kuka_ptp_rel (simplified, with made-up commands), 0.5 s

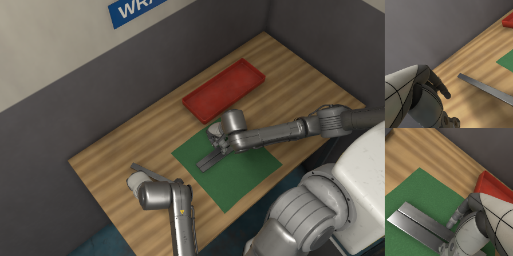R joints 37 1 -64 82 15 -87 67, 520 130 24, -29 -4 -96, 95 12 -29, 17, tips 15 27 134, 16 75 136, 6 47 80, -11 43 71. L joints -13 46 -2 127 26 -71 33, 461 461 132, 0 0 -100, -99 -14 0, 25, tips 14 -22 134, 16 -80 136, 7 -47 80, -11 -44 71. Torso joints 845. Base. Camera -31 541 1269, 47 -25 -85, -51 -86 -3

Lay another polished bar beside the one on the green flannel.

R: PTP_REL {A1 0.45, A2 1.63, A3 2.31, A4 6.44, A5 0.64, A6 -5.46, A7 -0.82}
R: GRIP(24.7)
R: SET_thumb({thumb_x -0.5, thumb_y -5.2, thumb_z 0.0})
R: SET_index({index_x 0.2, index_y 6.2, index_z 0.3})
L: PTP_REL {A1 1.01, A2 1.94, A3 -1.27, A4 -1.49, A5 4.13, A6 3.21, A7 -4.69}
L: GRIP(25.2)
